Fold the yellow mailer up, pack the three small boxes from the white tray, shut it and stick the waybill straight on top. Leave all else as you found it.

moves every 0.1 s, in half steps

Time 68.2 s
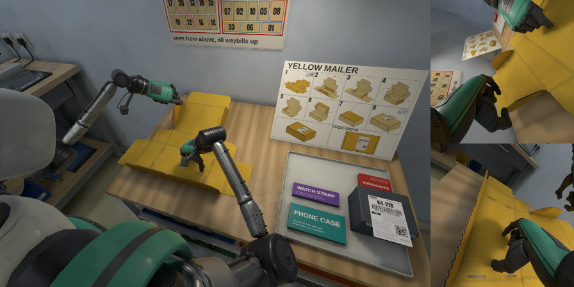C548 R470650361500600499423500563039t514510624i515584625m506543574r490540566l478539559e522628275 L450621417516582555404500527021t517478607i517428607m506457574r490460566l479461559e363616350

R500448500t500498500i500502500 L480470491476490496500t498507500i499492500
R512464493500508500500t501495499i500505499 L474494504475486490500t498512507i498488508
R532482487500522500500t501494499 L469504515475484490500t499514514i499484517
R557496478500532500500t500496499 L466510526475484490500t500517516i500484516
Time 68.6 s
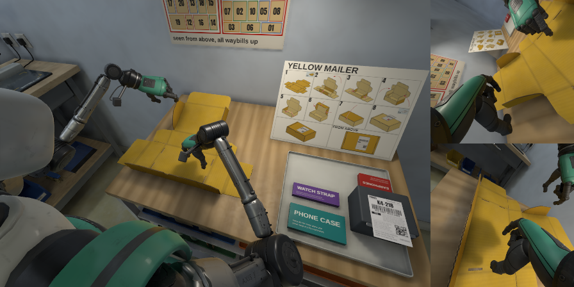C548 R474644360499600500429500571045t515505623i515588624m506543574r490540566l478539559e524627274 L444620418516590541402510516042t515491617i515412621m506457574r490460566l479461559e363614351

R576498471500536500500i500501500 L466512536476486489500t500518510i500487509
R591498465499536498500t500499500 L461518550476486489500t501516503i500488501
R599498462499536498500 L457526564476484489500t500511499i500490498
R600500464499536498500 L466524554481488493500t500507499
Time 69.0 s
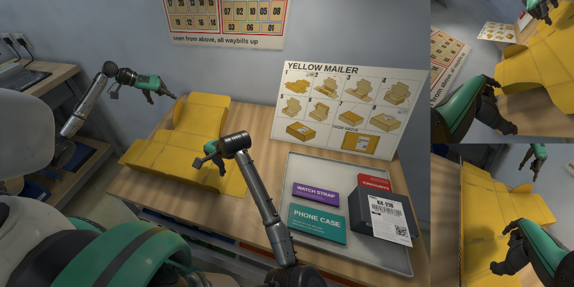C548 R494644352500600500450500587047t515504623i515589624m506543574r490540566l478539559e532624259 L436625429520594526402520503068t516510623i515397624m506457574r490460566l479461559e364611353

R594500465500534500500
R580498469500534500500
R564500474499534498500 L499500498i500499500
R540520485499526498500
